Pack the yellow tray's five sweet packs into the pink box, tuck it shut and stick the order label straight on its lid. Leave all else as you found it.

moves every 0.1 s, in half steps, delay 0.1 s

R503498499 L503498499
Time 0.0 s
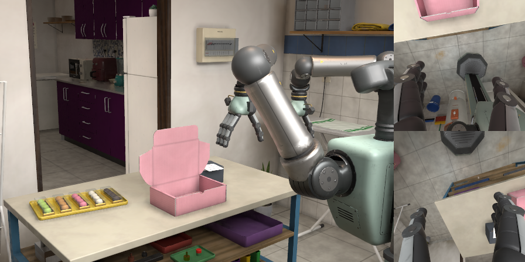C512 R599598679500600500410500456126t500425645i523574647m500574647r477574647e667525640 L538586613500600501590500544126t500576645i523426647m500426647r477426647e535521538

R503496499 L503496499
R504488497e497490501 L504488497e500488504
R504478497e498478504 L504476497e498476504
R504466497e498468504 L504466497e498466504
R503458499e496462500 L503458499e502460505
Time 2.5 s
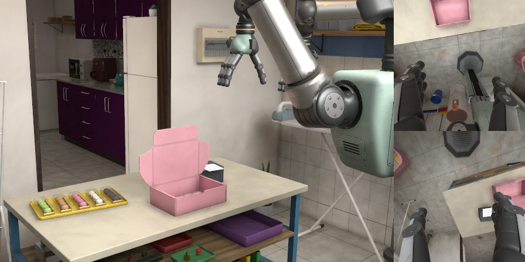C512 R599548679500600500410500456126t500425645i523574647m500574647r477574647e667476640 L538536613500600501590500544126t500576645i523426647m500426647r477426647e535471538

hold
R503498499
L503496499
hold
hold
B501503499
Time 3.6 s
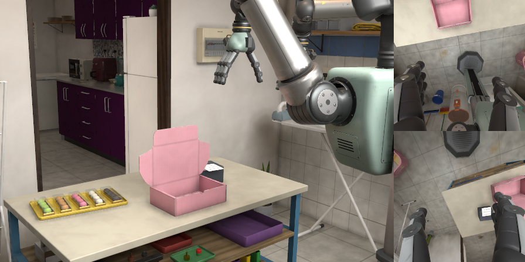C512 R595548678500600500409500458126t500425645i523574647m500574647r477574647e658476636 L532536614499600500591500542126t500576645i523426647m500426647r477426647e523471538

B510548481
R499498497 B511553479
B511557478
B512560477
B513562476
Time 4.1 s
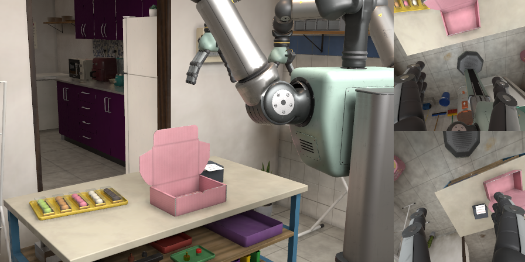C512 R575548674500600500406500465126t500425645i523574647m500574647r477574647e636476627 L508536615500600500594500535126t500576645i523426647m500426647r477426647e493471541

B513563475
B513563475
B513562476
B512559477
B511554479
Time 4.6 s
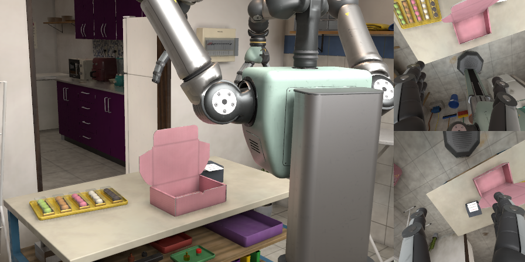C512 R550548671500600500403501475126t500425645i523574647m500574647r477574647e609476620 L477536620500600500597500525126t500576645i523426647m500426647r477426647e459471547

B510550480
B509544483
B507538485
B506530488
B504522491
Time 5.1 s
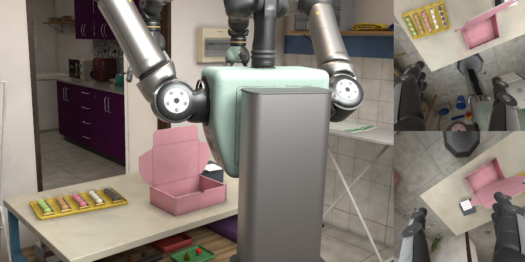C512 R535548671500600500402501481126t500425645i523574647m500574647r477574647e591475616 L459536624500600500598500519126t500576645i523426647m500426647r477426647e437471552

B503514494
B501506498
hold
hold
L502498496
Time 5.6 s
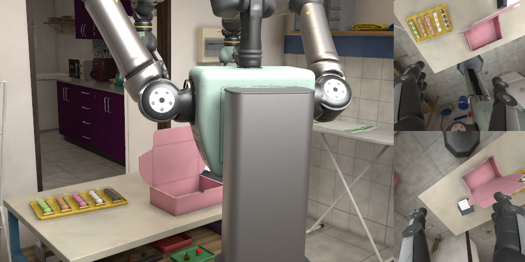C512 R534548671500600500402500482126t500425645i523574647m500574647r477574647e588475615 L457536625500600500598500518126t500576645i523426647m500426647r477426647e433471553

hold
hold
hold
hold
hold
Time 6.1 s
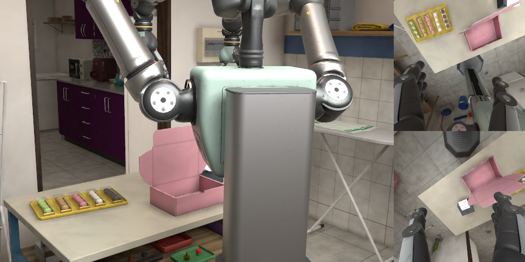C512 R533548671500600500402500482126t500425645i523574647m500574647r477574647e587475615 L456536625500600500598500518126t500576645i523426647m500426647r477426647e433471553

L496510503500486500500t500498500i500502500m500502500r500502500
L485522510501470498500t500495500i500505500m500505500r500505500
L472536519500450496500t500492500i500508500m500508500r500508500
L462546523500432496500t500490500i500509500m500509500r500509500
L459554525500424496500t500490500i500510500m500510500r500510500
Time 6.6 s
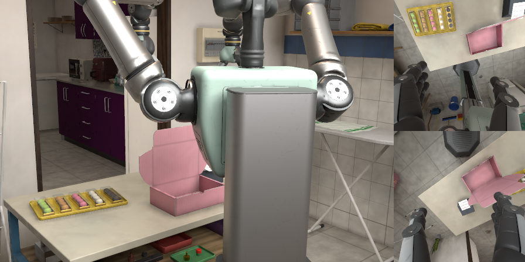C512 R533548671500600500402500482126t500425645i523574647m500574647r477574647e588475615 L452542628502600501589498546118t500569645i523433647m500433647r477433647e426476557

L458556527500422496500t500492500i500510500m500510500r500510500
L458558527497422496500t500493500i500511500m500511500r500511500e468536526
L459558530497424496500t500494500i500511500m500511500r500511500e472534526
L459558530497422496500t500494500i500511500m500511500r500511500e471538528
L457560529497422496500t500493500i500511500m500511500r500511500e471542528
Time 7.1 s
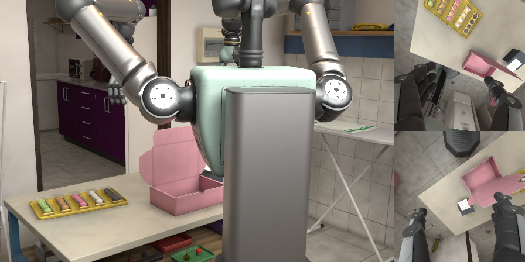C512 R533548671500600500402500482126t500425645i523574647m500574647r477574647e588475615 L438560638507600502528496596088t500557646i523451647m500451647r477451647e416487563

L457562529496422498500t500492499i500511500m500511500r500511500e476540528
L460564531496422498500t500491499i500512500m500512500r500512500e481540531
L465562531496424498500t500490500i500505500m500505500r500505500e483540532
L468564530496422498500t500490500i500505500m500505500r500505500e486540534
L472566530496422498500t500490500i500504500m500504500r500504500e488538534
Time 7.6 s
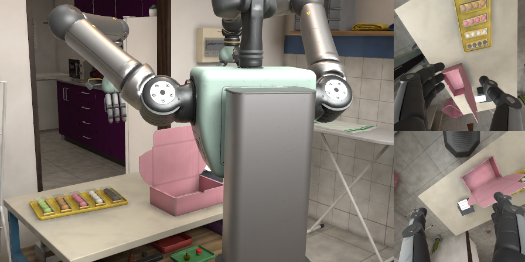C512 R533548671500600500402500482126t500425645i523574647m500574647r477574647e588475615 L428576646508600503463500593066t500547645i523463647m500463647r477463647e410498571

L477570530494422499500t500490500
L481568531496422500500t500498499
L484570530495422502500t500489498i500508499m500508499r500508499
L486572529495422502500t500498500i500501500m500501500r500501500
L493572530495424502500t500496500i500501500m500501500r500501500
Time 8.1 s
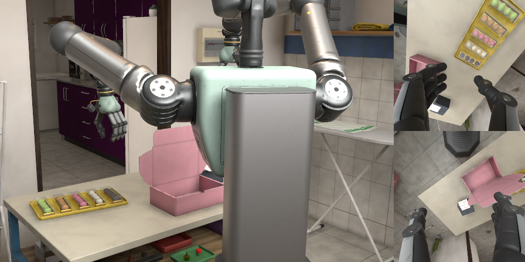C512 R533548671500600500402500482126t500425645i523574647m500574647r477574647e588475615 L421598656507600503407505536046t500534644i523471647m500471647r477471647e408509581

L497574530495422504500t500500501i500497500m500497500r500497500e511540547
L500574530495422504500e513546548
L503574529497422505500e512560550
L503576529496426507500
L502574526497442505500
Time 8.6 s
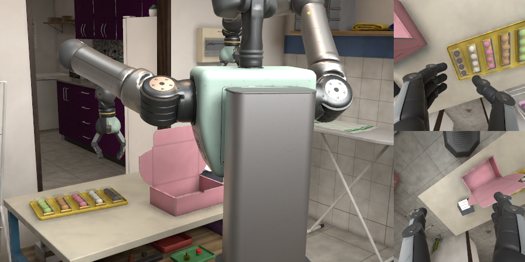C512 R533548671500600500402500482126t500425645i523574647m500574647r477574647e588475615 L420619664501600500406502465049t500534645i523468647m500468647r477468647e411523594

L504572523500462504500
L502566517501482503500
L502558513
L503544506e508538515
L502530501e502532508
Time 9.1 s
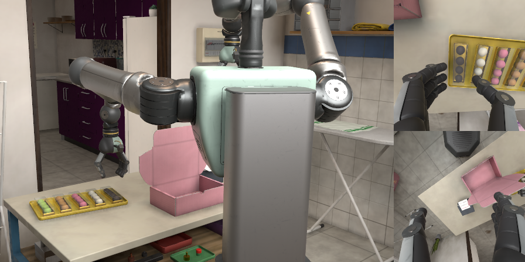C512 R533548671500600500402500482126t500425645i523574647m500574647r477574647e588475615 L420637670500600500414500449049t500534645i523468647m500468647r477468647e414535601

L501514498
L504502497
hold
hold
hold
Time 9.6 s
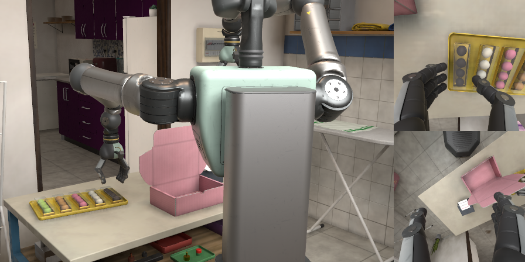C512 R533548671500600500402500482126t500425645i523574647m500574647r477574647e588475615 L420639670500600500414500449049t500534645i523468647m500468647r477468647e414536601

hold
L502496496
hold
hold
L502496496
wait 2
L500514500500496500500
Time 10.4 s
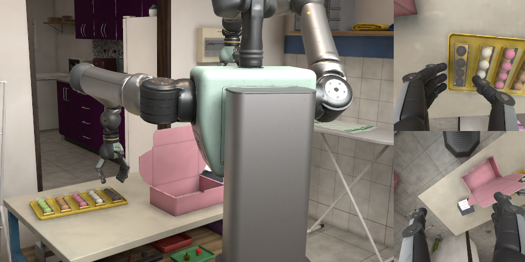C512 R533548671500600500402500482126t500425645i523574647m500574647r477574647e588475615 L420639669500600500414500449049t500534645i523468647m500468647r477468647e414536601

L497532501
L498542499500496500500
L498542499
L501536498
L504524497
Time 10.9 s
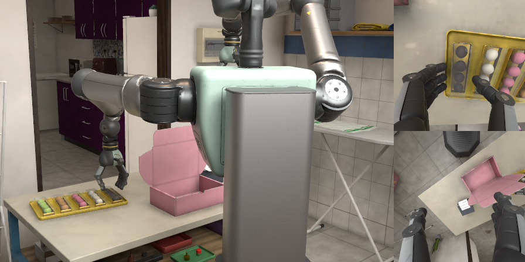C512 R533548671500600500402500482126t500425645i523574647m500574647r477574647e588475615 L418650670500600500416500446049t500534645i523468647m500468647r477468647e415543603

L504512497
hold
hold
Lt500498500i500502500m500502500r500502500
Lt500495500i500505500m500505500r500505500
Lt500494500
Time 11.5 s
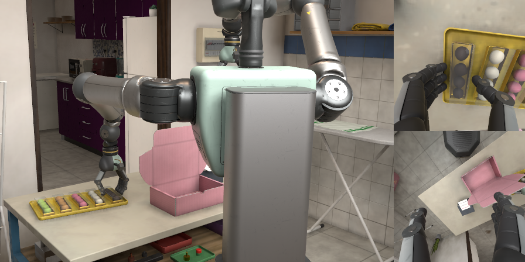C512 R533548671500600500402500482126t500425645i523574647m500574647r477574647e588475615 L419651670500600500416500446044t500532645i523470647m500470647r477470647e416544603

Lt500494500i500505500m500505500r500505500
Lt500494500i500505500m500505500r500505500
Lt500499500i500505500m500505500r500505500
Lt500497499i500501500m500501500r500501500
Lt500493498i500501499m500501499r500501499
L504494497t500491497i500502499m500502499r500502499
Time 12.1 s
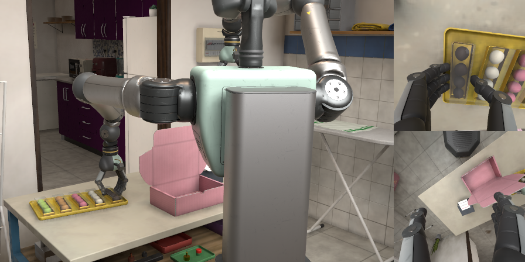C512 R533548671500600500402500482126t500425645i523574647m500574647r477574647e588475615 L419651670500600500416500446038t500529645i523473647m500473647r477473647e416544603

L504478497t500492498
L501454498i500504499m500504499r500504499
L503426495
L502408483e487450482
L498418453500498500500e468454458
